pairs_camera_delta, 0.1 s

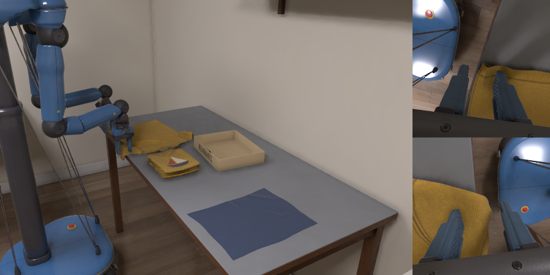R -406 65 1765, -2 93 37, -80 21 -57, 50. L -550 -41 2018, -2 93 38, 80 -21 56, 34. Base. Camera 1553, 1 -92 -38

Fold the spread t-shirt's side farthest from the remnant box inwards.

R: position x=+3 y=+1 z=+3 grip=-40 | L: position x=+4 y=+0 z=+3 rotation rx=-0.3 ry=-0.2 rz=+0.4 grip=-34 | base forward=+0 left=+0 turn_left=+0.0
